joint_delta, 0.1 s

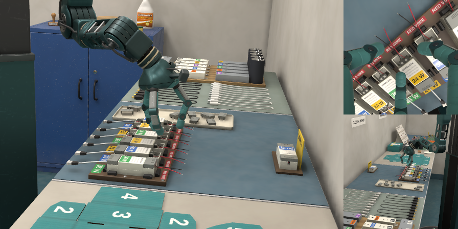R joints 87 -2 101 43 -74 104, 181 -353 91, 9 -21 -97, -95 29 -15, 57, tips 0 -36 152, 32 18 152, -32 19 153. Torso joints 828. Base. Camera -401 -1351 462, 49 82 -28, 86 -50 5

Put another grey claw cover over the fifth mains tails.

R400447569455487501501t500500499i500500500m500500500 B500500500
